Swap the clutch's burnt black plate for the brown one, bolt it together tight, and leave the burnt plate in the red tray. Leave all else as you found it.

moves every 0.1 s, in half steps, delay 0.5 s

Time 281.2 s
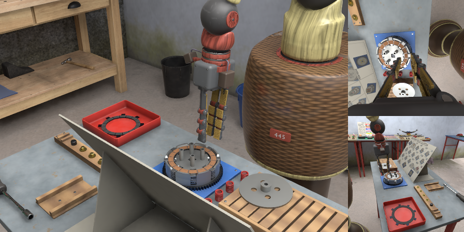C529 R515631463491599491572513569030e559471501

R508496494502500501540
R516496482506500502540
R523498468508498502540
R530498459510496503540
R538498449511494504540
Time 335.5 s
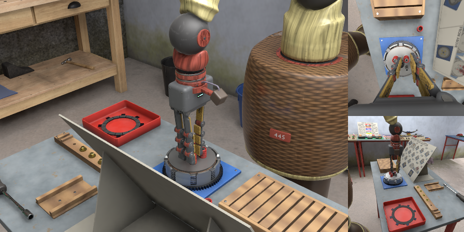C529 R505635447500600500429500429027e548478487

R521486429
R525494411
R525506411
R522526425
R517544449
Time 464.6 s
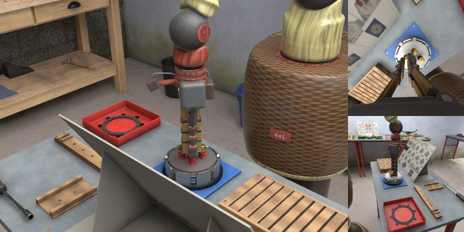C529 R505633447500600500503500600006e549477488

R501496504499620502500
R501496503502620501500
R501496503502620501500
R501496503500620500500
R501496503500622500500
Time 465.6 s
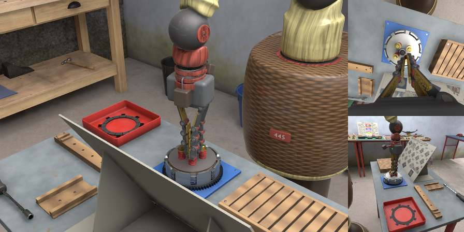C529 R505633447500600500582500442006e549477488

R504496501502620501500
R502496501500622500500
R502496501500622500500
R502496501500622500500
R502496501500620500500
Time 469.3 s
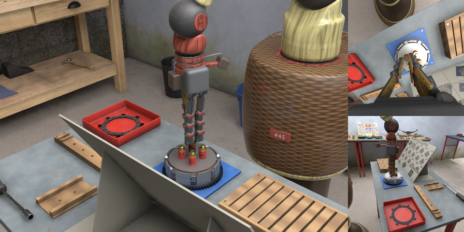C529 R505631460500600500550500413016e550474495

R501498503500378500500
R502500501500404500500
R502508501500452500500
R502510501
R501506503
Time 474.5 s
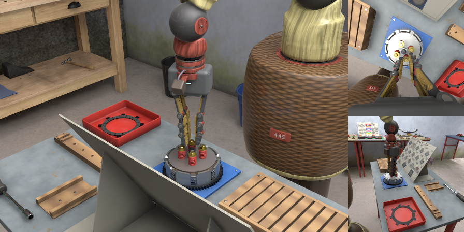C529 R505632459501600500404501529016e549475495

R520496483500380500500
R514496488498380499500
R508498494499378497500
R505498497501378498500
R503498499500380500500
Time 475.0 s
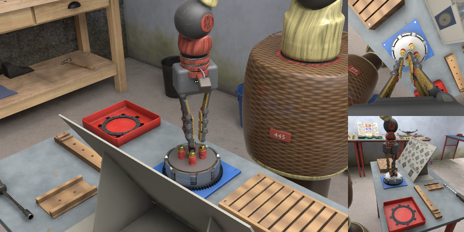C529 R508631456500600500406500466016e552474494

R500496500498380499500
R499496502498380499500
R499496502498380499500
R499498502500378500500
R499498502500378500500
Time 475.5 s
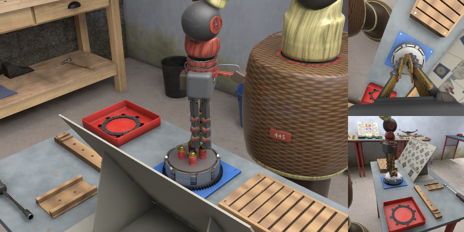C529 R511631453500600500487500401016e553474492

R502498501500378500500
R502496501500380500500
R502496501500380500500
R499496502498380499500
R501498503498380499500
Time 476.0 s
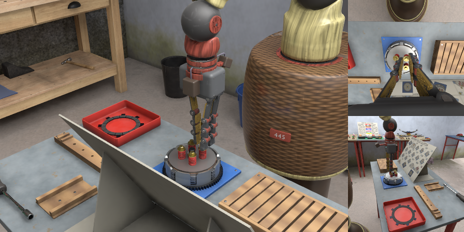C529 R511630453500600500581500442016e553474492

R501498503500378500500
R502498501500378500500
R502496501498380499500
R502496501498380499500
R501502503500404500500
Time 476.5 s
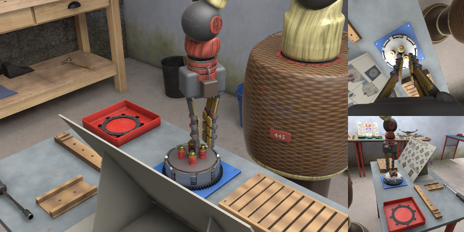C529 R511630453500600500590500544016e553474492

R501512503500450500500
R501514503
hold
hold
hold
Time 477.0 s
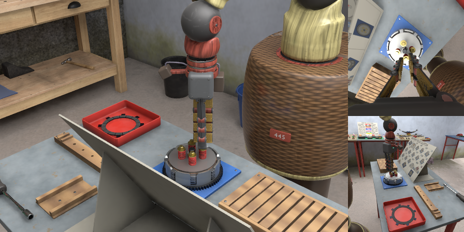C529 R511630453500600500503500600016e554474492

R501500503500500500484
hold
hold
hold
hold
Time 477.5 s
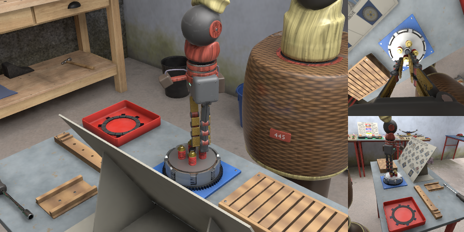C529 R511633453500600500481500598016e552475491

hold
hold
hold
R499498502500528500500
R499498502500574500500
R499498502502610501500
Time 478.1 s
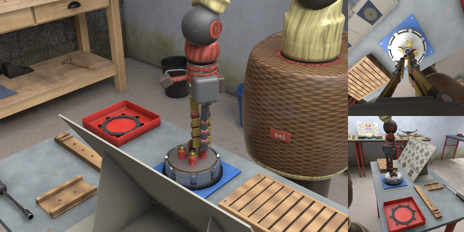C529 R511633453500600500481500598008e552475491

R499498502501622503500
R499498502502624501500
R499498504500624500500
R499498504500624500500
R501498504500624500500
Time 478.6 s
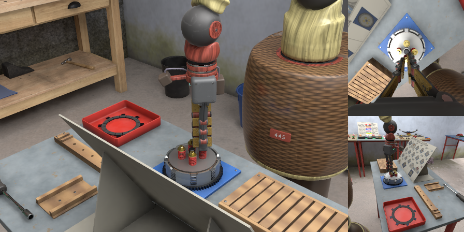C529 R511633453500600500504500600006e552475491

R501498503502624501500
R501498504502624501500
R501498504502624501500
R501498503500626500500
R501498503500626500500
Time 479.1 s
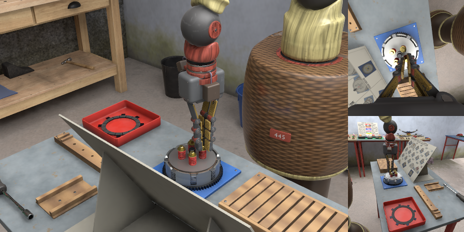C529 R511633453500600500591500541006e552475491

R501498503500624500500
R501498503500624500500
R501498503500624500500
R501498503502624501500
R502498501502624501500
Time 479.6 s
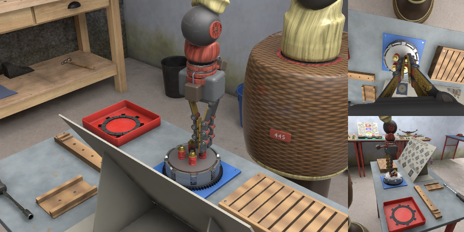C529 R511633453500600500577500436006e552475491

R502498501502624501500
R502498501499626502500
R502498501499626502500
R502498501500624500500
R500498500500624500500
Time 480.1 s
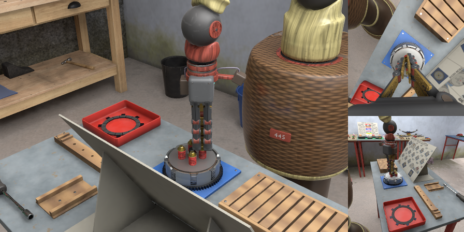C529 R511633453500600500477500403006e552475491

R500498500500624500500
R500498500500598500500
R501498503500550500500
hold
R501498503502502501500
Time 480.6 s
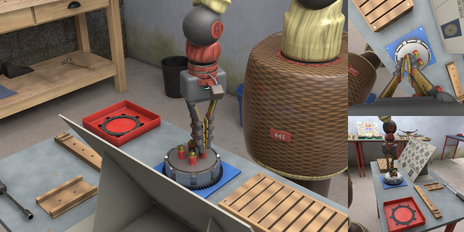C529 R512633453500600500402500478006e552475491

hold
hold
Re490496492
hold
hold
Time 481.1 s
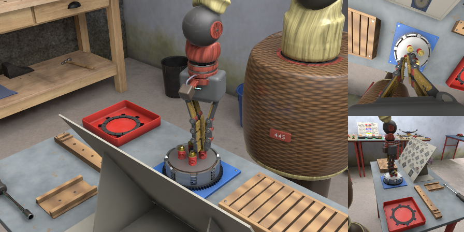C529 R512633453500600499410500543006e552475491

hold
R501498503500500500510
hold
hold
hold
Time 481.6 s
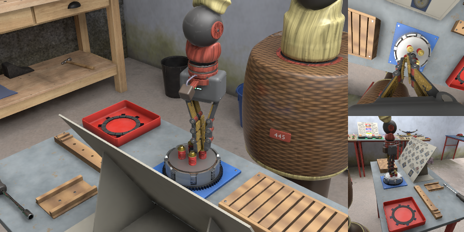C529 R512633453500600500410500543006e552475491

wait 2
R499494502
R499486504
R497482503500480500500
R499486502500442500500
R501494503500414500500
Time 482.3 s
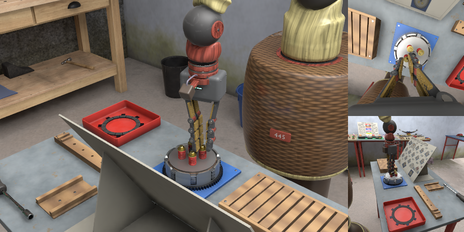C529 R512633453500600500410500543016e552474491

R501498503500404500500
R501498503500404500500
R501498503499404497500
R501502503499424497500
R501510503500460500500
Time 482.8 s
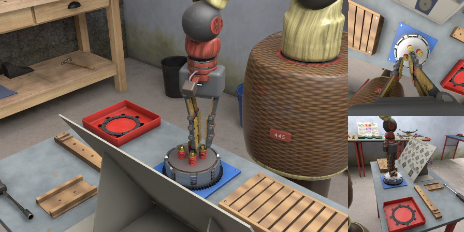C529 R511631453500600500404500526016e553473492

R501512503
hold
hold
hold
hold
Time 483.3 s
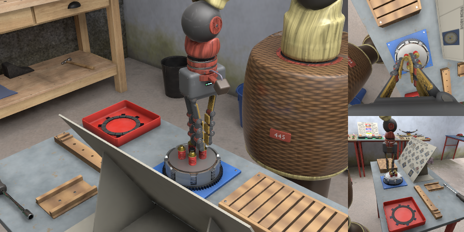C529 R511631453500600500415500448016e553473492

hold
R500498500500500500484
hold
hold
hold
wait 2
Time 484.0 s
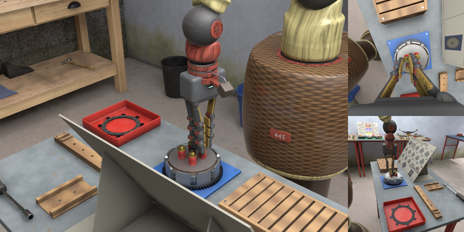C529 R511633453500600500417500444016e552474491

hold
hold
hold
hold
R499496502500514500500
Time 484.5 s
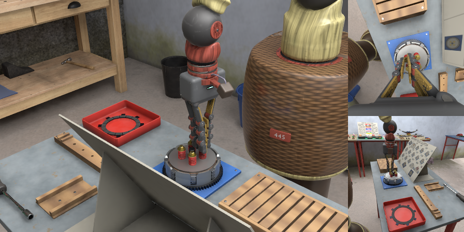C529 R511633453500600500417500443008e552475491

R501496503500538500500
R501496503499554502500
R501496503499560502500
R501496503500550500500
hold
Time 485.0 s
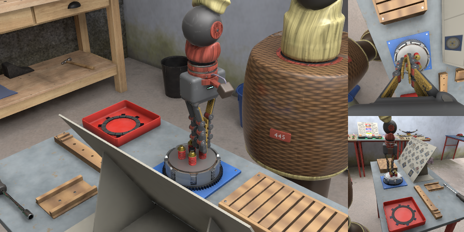C529 R511633453500600500417500444006e552475491

R501496503500508500500
hold
hold
R499496502500500500510
hold
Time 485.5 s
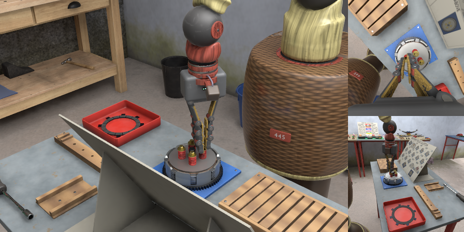C529 R512633453500600500402500481006e552475491

hold
hold
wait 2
R501494503
R501486503
R495482503500474500500
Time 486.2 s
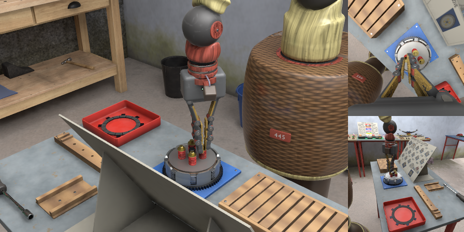C529 R511633453500600500401500484007e552475491

R482488503500428500500
R470496503500392500500
R460500501498382499500
R457498503498382499500
R463496505500380500500
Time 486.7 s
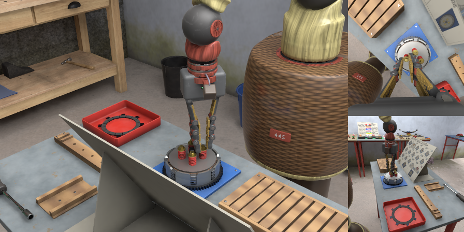C529 R511632453500600500401500484016e553474491

R472496503500376500500
R481496500500376500500
R489498501499376502500
R497498501499376502500
R501496503500378500500
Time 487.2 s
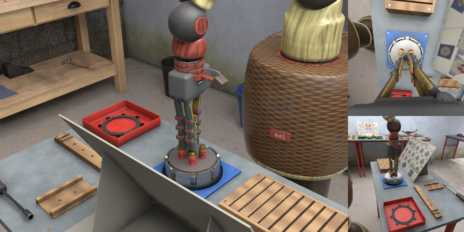C529 R503631453500600499447500415016e549475492

R502496501500378500500
R500500500498398499500
R502510501500444500500
R502514501
R502508501
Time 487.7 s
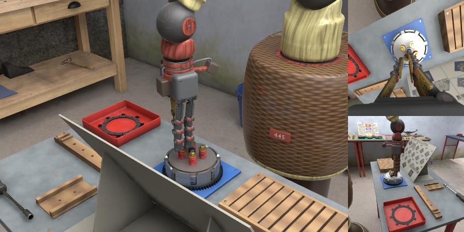C529 R498631453500600500552500415016e546476492

hold
hold
R501500503498500499492
R501500503498500499492
R501498503500502500492
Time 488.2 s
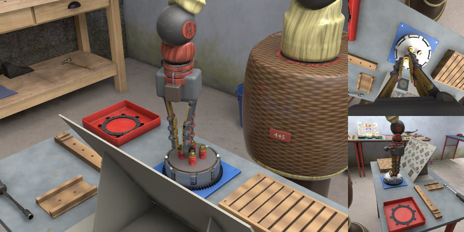C529 R499633453500600500595500467016e545477491

hold
hold
R502500501500500500487
hold
R502498501
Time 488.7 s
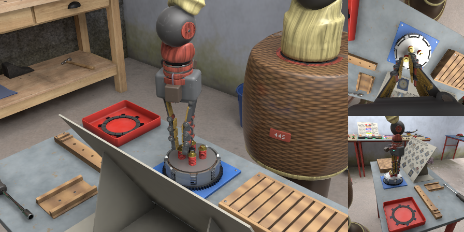C529 R498633453500600499595500467016e545477491

hold
hold
hold
hold
R502500501500522500500
